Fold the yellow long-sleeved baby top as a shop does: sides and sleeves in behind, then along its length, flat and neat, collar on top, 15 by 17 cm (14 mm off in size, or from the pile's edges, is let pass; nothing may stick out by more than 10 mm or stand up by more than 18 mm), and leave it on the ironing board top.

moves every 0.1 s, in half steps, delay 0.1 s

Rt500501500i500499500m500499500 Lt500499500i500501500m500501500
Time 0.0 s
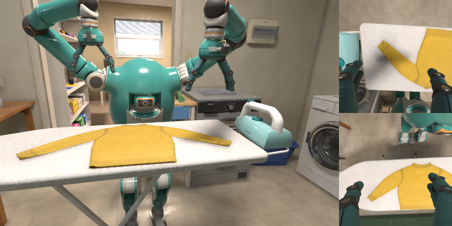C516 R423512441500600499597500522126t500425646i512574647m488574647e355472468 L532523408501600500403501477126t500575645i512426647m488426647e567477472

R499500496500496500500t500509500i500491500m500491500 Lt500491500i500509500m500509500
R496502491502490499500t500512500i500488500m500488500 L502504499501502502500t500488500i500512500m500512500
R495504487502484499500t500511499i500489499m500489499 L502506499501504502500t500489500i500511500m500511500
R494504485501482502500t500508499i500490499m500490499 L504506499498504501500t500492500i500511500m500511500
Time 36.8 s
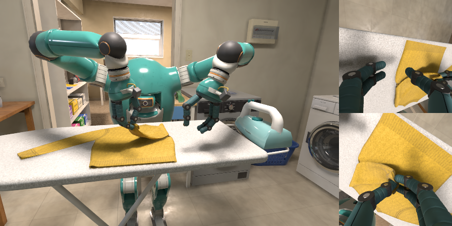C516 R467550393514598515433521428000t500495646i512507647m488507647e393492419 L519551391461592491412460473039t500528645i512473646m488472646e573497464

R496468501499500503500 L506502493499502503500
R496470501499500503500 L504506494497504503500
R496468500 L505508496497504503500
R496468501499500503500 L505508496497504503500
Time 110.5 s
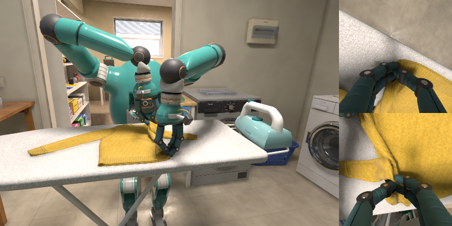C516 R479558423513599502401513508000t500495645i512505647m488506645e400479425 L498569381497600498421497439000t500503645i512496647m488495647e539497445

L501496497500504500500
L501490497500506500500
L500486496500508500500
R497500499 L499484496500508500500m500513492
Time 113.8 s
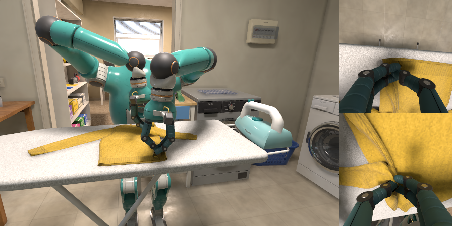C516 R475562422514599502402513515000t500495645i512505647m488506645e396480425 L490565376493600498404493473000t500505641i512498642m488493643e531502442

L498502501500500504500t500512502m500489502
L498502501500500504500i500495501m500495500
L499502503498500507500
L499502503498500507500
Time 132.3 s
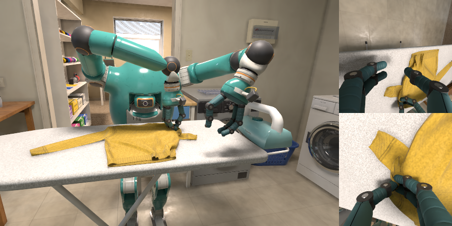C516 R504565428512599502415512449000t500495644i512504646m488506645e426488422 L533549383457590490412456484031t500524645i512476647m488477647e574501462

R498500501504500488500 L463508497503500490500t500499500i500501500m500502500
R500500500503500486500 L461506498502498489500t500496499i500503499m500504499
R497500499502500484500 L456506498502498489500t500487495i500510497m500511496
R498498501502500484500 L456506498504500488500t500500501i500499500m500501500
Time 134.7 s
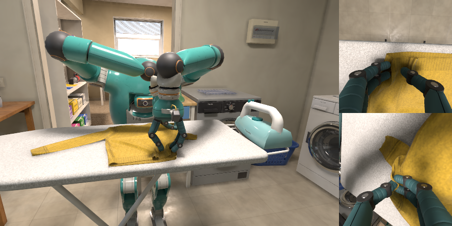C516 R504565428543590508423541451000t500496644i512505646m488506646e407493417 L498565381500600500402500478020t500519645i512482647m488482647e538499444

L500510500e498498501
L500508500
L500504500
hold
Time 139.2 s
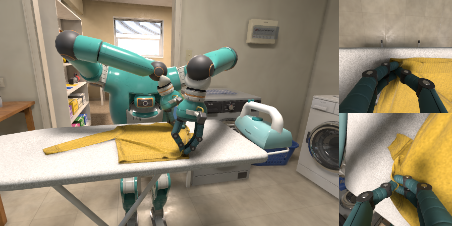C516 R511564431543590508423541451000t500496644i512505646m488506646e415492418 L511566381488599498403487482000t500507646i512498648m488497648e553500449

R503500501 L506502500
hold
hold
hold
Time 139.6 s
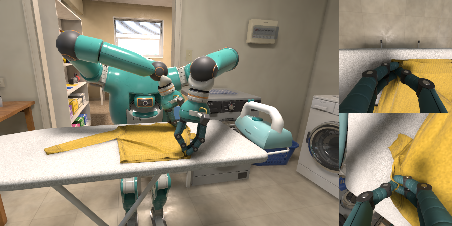C516 R512564431543590508423541451000t500496644i512505646m488506646e415492418 L513566381487599497403487482000t500507646i512498648m488497648e554501449

R503500501499500503500t500521487i500482490m500484492 L502500499t500475484i500519488m500520488
R506500504500500504500t500505495i500496496m500497497 L504500500t500491493i500503495m500505495
R508500505500500504500t500487500i500512499m500512500 L506500500t500510499i500485499m500487499
R508500503500500504500t500481501i500518500m500517501 L506500500501500497500t500517500i500481500m500481500
R505500502498500505500t500479502i500519501m500518502 L506500500t500519501i500479500m500480500
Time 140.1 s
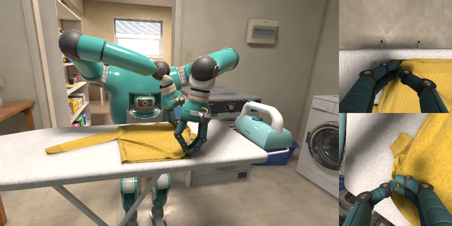C516 R513565432541591508423540451000t500495643i512505646m488506645e418492419 L513566381487599497403487482000t500507645i512497646m488496646e554501449

R505500502t500489501i500511501m500510501 L505500502t500510500i500489500m500489500
R505500502499500503500t500497501m500503501 L507500502t500503500m500496500
R505500502 L507500502501500497500
R505500502499500503500t500501500i500501501 L507500502
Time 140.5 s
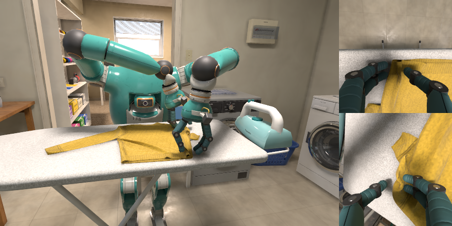C516 R514565432538592507421537450031t500475645i512523646m488524646e420491420 L515566381488599498402488482031t500525645i512477646m488477646e555500449

R505500502i500501501 L507498502
R504500500501500502500 L509498501499500498500
R504500500m500499499 L509500501
R503496501 L506500500501500497500
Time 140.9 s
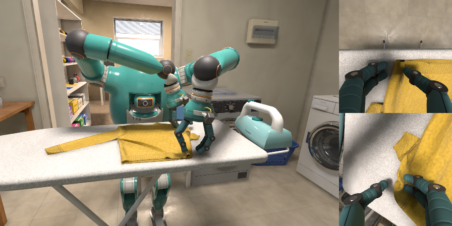C516 R515564433537593507421535450031t500476645i512524647m488523647e422491420 L517566382490599498402490482031t500525645i512477646m488477646e555500450

R503494501500502500500 L509500501501500497500
R504490500500504500500i500499500 L509498501
R504488500502504499500m500501500 L509498501499500498500
R503484501502504499500 L509498501501500497500
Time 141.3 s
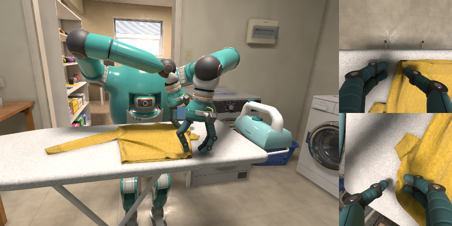C516 R516563433537593507420535451030t500476645i512524647m488522646e423490420 L518566382491600499402491482031t500525645i512477646m488477646e556500450

R502482499503504501500 L509498501500500496500
R502480499503504501500 L511498500
R503480501503506501500 L511498502501500497500
R500478500502506499500 L511500502501500497500
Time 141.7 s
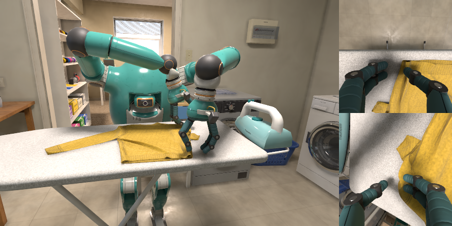C516 R516559433537593507419536454030t500476645i512523647m488523646e422489421 L520566382493600498402493482031t500525645i512477646m488477646e556500450

R500480500502506499500 L510500503
R500488500
hold
hold
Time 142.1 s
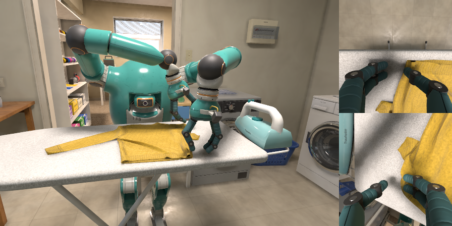C516 R516556433537593507417537458030t500476645i512523647m488523646e422487422 L523565382495600499402495482031t500525645i512477646m488477646e557499451

hold
hold
R489496494 L500496500500502500500
R479494489 L498492501499502503500
R471492486501502502500 L496490501500502504500
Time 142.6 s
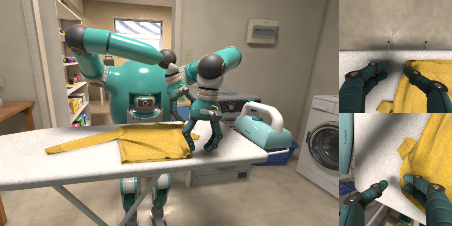C516 R515555432537593507417537458030t500476645i512523647m488523646e421487422 L523565382494600499402494482031t500525645i512477646m488477646e557499451

R468494483 L496490501500502504500
R466492479 L498488501498502505500
R464494478e463494499 L498488501498504507500
R464494478501502502500 L497488503498504507500
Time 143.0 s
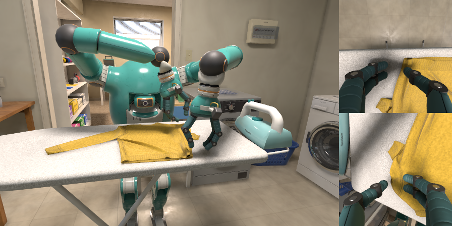C516 R508553428537593507416536459030t500476645i512523647m488523646e414487421 L522563383490600498402490484031t500525645i512477646m488477646e558499452

R462494474 L495490504498504505500
R461496470501502502500 L494490502498504507500
R460496468 L494490502498504507500
R462496468500502500500 L494492502498504507500
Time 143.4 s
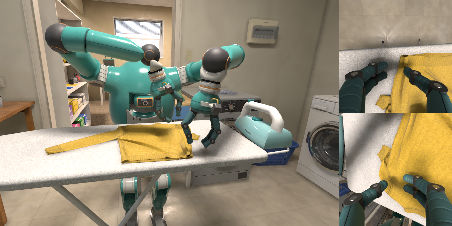C516 R499552422536593507415535460030t500476645i512523647m488523646e406487420 L520560383485599497402485487031t500525645i512477646m488477646e560498453

R463496465500502500500 L493494503498504507500
R462498463501502502500 L493498503498504507500
R463498461503502501500 L491498504498504507500
R464500458503504501500 L491500504498504507500
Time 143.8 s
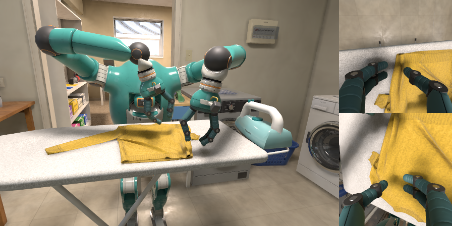C516 R491552415536593507415535462030t500476645i512523647m488523646e398489420 L519559384480598496402480490031t500525645i512477646m488477646e561499454

R464504452 L488502502498506507500
R466506445501502502500 L486502503501506508500
R467510436503502503500e488516496 L484502502501506508500
R467514431503502503500e496514495 L484504502501506508500
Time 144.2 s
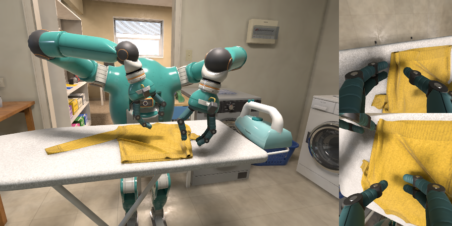C516 R484553404535593507414535464030t500476645i512523647m488523646e392492419 L516559384475597497403475494031t500525645i512477646m488477646e563500454

R467516427503502503500 L484506502501506508500
R470516428505502502500 L484504502501506508500
R474520433 L484506502501506508500
R479520440503502501500 L487506501502504506500e495500498
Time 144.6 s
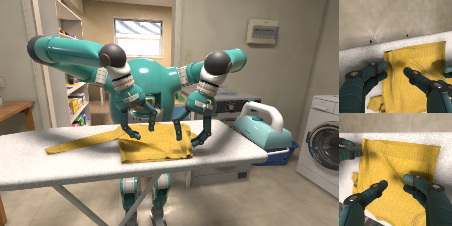C516 R477556388533594510412535467030t500476645i512523647m488523646e392497418 L512560385469595499405469499031t500525645i512477646m488477646e562502453

R482518449503502501500 L490506502501504504500
R487518462503502501500 L494506500
R492516473 L496508501501502502500
R497514486 L498508501
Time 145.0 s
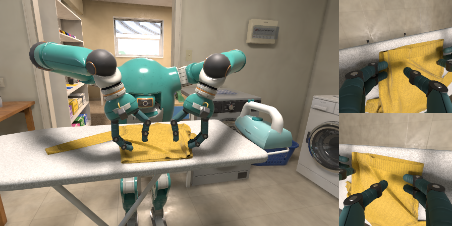C516 R473560378533594512412535468030t500476645i512523647m488523646e394502416 L510562385466594500406466501031t500525645i512477646m488477646e562503453

R499512496 L500508500
R500512500 L501508502
R500512500 L501510502
R500512500 L500510500
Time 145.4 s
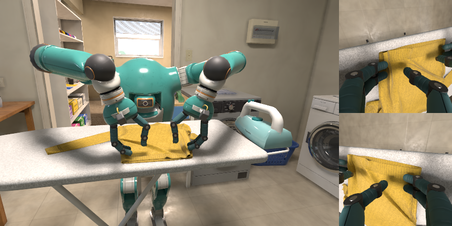C516 R473563377532594512412535468030t500476645i512523647m488523646e394503415 L510563385466594501406466501031t500525645i512477646m488477646e562504452

R500510500 L499510498
R500510500 L499510498
R500508500 L500510500
R500508500 L500508500
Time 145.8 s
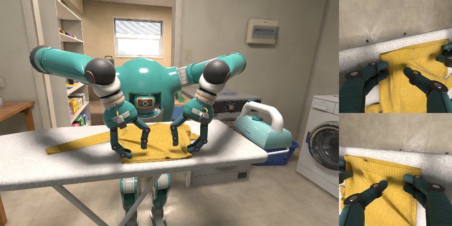C516 R473565377532594512412534468030t500476645i512523647m488523646e394504415 L510566385466594501406466501031t500525645i512477646m488477646e562505452

R500506500 L500506500
L500504500
hold
hold
L502502499
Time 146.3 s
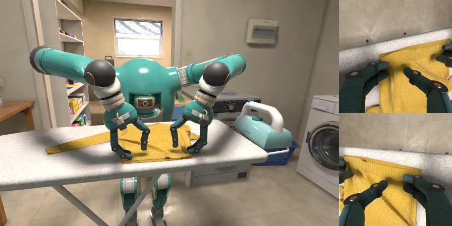C516 R473566377532594511412534468030t500476645i512523647m488523646e394505415 L510567385466594501406466501031t500525645i512477646m488477646e562505452

R497502499m500500501 Li500500501
R494502496 L503500501
R494502496i500501500 L503500501
R492502495 L504500499
R492502495
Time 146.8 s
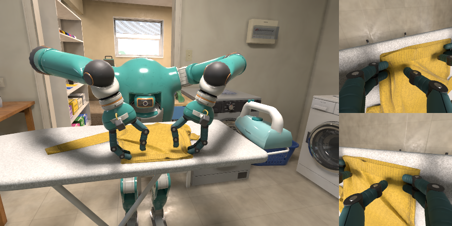C516 R472566377532594512412534468029t500476645i512522646m488522647e394505415 L510567385466594500406466501030t500525645i512478647m488477646e562505452

R491502493i500503500 L502500499
R492502495m500503500 L503502501
R492502495m500503501 L504502500
R492500495i500503501m500504501 L504500499i500498500
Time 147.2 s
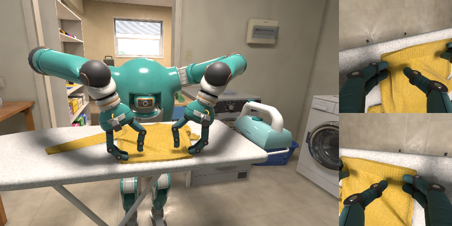C516 R470566375532594512412534468029t500476645i512522646m488521646e393505415 L511567385466594501406466501030t500525645i512478647m488477646e563505452

R491500493 L504500499
R491502493i500503501m500504501 L502500499i500499500
R492502495i500503501 L503500501
R492502495m500504501 L504500500
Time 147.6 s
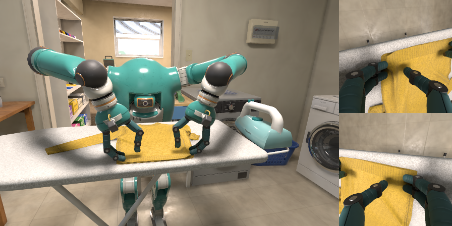C516 R468566374532594512412534468029t500476645i512522646m488522647e392506415 L512567385466594501406466501031t500525645i512477647m488477646e563505453

R492502495
R492502497
R494502496m500505500 L502500499
R494502496
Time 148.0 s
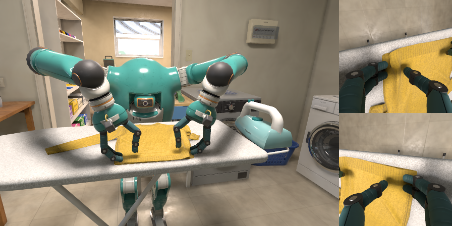C516 R467566373533594512412535468029t500476645i512523646m488522647e391506415 L512567385466594501406466501031t500525645i512477647m488477646e563505453

Ri500504502m500505501
hold
hold
R497500499i500504501m500503501 L502498499
R497496499 L502494499
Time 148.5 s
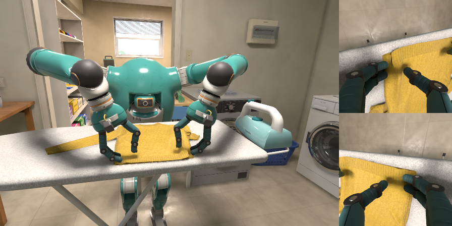C516 R466566373533594512412535468030t500476645i512523647m488524647e391506415 L513567385466594501406466501031t500525645i512477647m488477646e563506453

R500492500 L502490499
R500488500 L504490499
R500488500i500500499m500499500 L506490500
R500488500i500498499m500497499 L506488500
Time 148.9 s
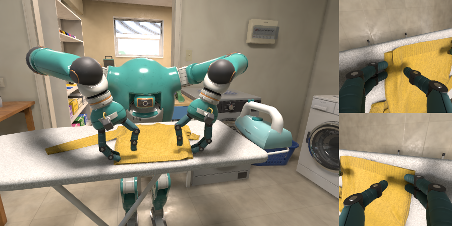C516 R466564373532594512412534468033t500476645i512526648m488526647e391505415 L513565385466594501406466501031t500525645i512477647m488477646e563505453

R502488499i500497499 L507488502
R502486499 L509486501
R501488502m500499500e505484502 L509484501
R501488502e503486503 L510484498
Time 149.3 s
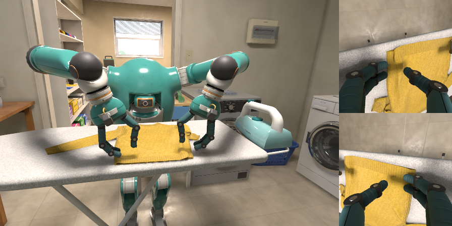C516 R466561373533594512412535468030t500476645i512523647m488524646e391504415 L515562385466594501406466501031t500525645i512477647m488477646e564504454

R506486504501502502500 L514484497498498501500
R510486509499504503500 L518482497498496501500
R518484512499506503500 L522480496499494503500
R522484517500508504500 L526480494499494503500
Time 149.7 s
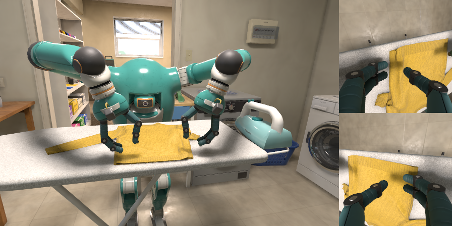C516 R467559374532594511411534470030t500476645i512523647m488523646e392501416 L518559385466594499406466500031t500525645i512477647m488477646e565503455

R528486523500510506500 L528480494499492503500
R533486526500512506500 L529478493498492505500
R537486529500514506500 L533478491498492505500
R539484530500514506500 L534478493498492505500
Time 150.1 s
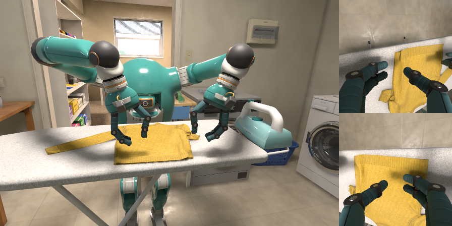C516 R474555379528595508407530478030t500476645i512523647m488523646e395498417 L525554383463593496407462494031t500525645i512477647m488477646e568502457

R541488534500514506500 L535476495498490505500
R543490535498514507500 L536474495498490505500
R545492534499516509500 L535474497499494503500
R545492532501516508500 L537474501499496503500
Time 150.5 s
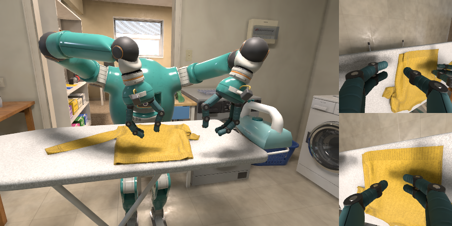C516 R483553386524597505404525488030t500476645i512523647m488523646e402494417 L532548382460591492409459489031t500525645i512477647m488477646e571501460

R542496531501514508500 L535474502e505488509
R539498530500512506500 L536474503500498500500e504486509
R539500528500512506500 L534474506
R539502528501510508500 L535478508
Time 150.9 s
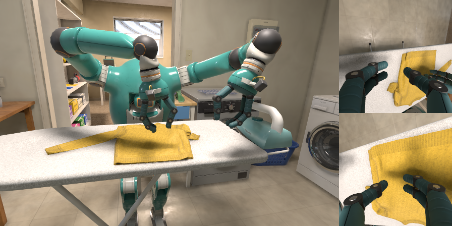C516 R492552393519598503402520498030t500476645i512523647m488523646e411490419 L540543383459591491410458487031t500525645i512477647m488477646e572499462

R541500529501510508500 L535474508501500497500
R543500528500512506500 L536474510502500495500
R541502529500512506500e549488515 L534474510502500493500
R541504527498510507500 L533476509500500494500
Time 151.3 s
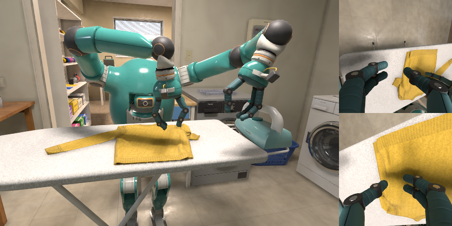C516 R501552399514599503401514506030t500476645i512523647m488523646e421489421 L547537385461592491409461487031t500525645i512477647m488477646e572497463

R541504527499510509500 L535476508500500494500
R541504527501510508500 L536476510502500493500
R540504525500510506500 L534476510502500493500
R538504526498508507500 L531478509502500493500
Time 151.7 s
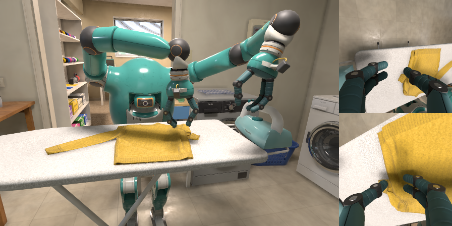C516 R509553405508600502401508514030t500476645i512523647m488523646e432488425 L555532387466594492407465487031t500525645i512477647m488477646e572495464

R537506524498508507500 L530478510502500493500
R536506522500508504500 L528480511503500492500
R532508522500508504500 L527482509502500493500
R529506521498508507500 L525482510502500493500
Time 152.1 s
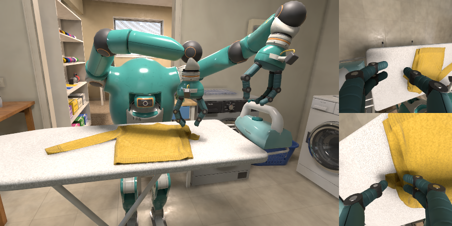C516 R517554410504600501402504520030t500476645i512523647m488523646e442489428 L562527389471595493406470486031t500525645i512477647m488477646e571493464

R529506519498508507500 L525484510502500493500
R525506516500506504500 L520486507
R514504508 L512492504501500497500
R505502502
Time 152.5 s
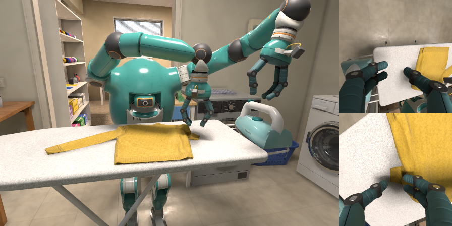C516 R523555414500600500403500525030t500476645i512523647m488523646e450491433 L566524391474596494405474486031t500525645i512477647m488477646e571491465

hold
hold
R500506500501500502500t500504500i500496500m500496500
R502514499501502504500t500503499i500497499m500497499
